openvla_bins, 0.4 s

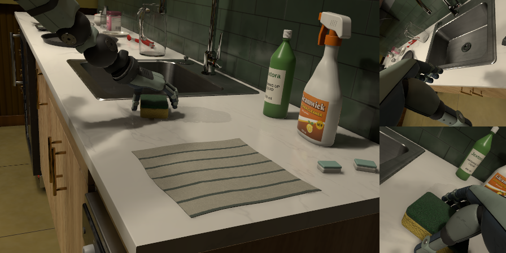R -88 -56 980, 4 73 69, 97 -19 14, 81, tips 13 -8 104, 18 86 105, 3 86 105, -10 87 102. L -354 -303 875, -8 94 33, -35 28 -89, 81, tips 13 10 103, 18 -89 104, 3 -89 105, -11 -90 102. Camera 1212, 8 -94 -33

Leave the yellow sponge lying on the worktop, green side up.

130 106 119 128 128 128 255 128 128 128 128 128 128 128 128 128 128 128 128 128 128 128 128 128 128 255 128 128 128 128 128 128 128 128 128 128 128 128
